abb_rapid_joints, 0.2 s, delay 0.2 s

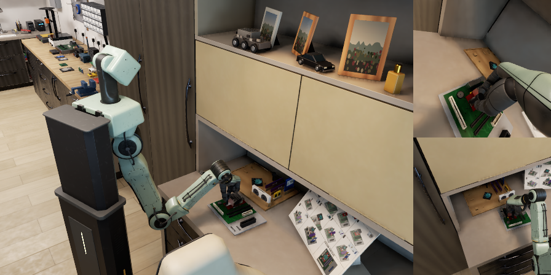R joints 41 9 123 26 -102 -33, 489 -222 89, 0 0 -100, 100 7 0, 8, tips 19 36 149, 22 73 150, 8 54 84, -13 51 75. Torso joints 552. Base. Camera -702 -895 1148, 73 49 -47, 56 -83 1
MoveAbsJ [41.0,8.9,122.7,25.9,-102.4,-32.8], vmax, fine, tool0;
g_MoveTo 8.5;
Set_thumb [18.9,35.9,148.8];
Set_index [21.6,72.8,149.9];
Set_middle [8.4,54.1,84.1];
Set_ring [-13.3,50.8,75.3];
Set_torso [552.1];
Set_base [0.0,0.0,0.0];

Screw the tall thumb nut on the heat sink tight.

MoveAbsJ [40.9,8.9,122.8,25.7,-102.5,-32.7], vmax, fine, tool0;
g_MoveTo 9.7;
Set_thumb [5.8,36.2,148.8];
Set_index [33.7,72.8,149.8];
Set_middle [8.4,54.1,83.3];
Set_ring [-13.3,50.7,75.4];
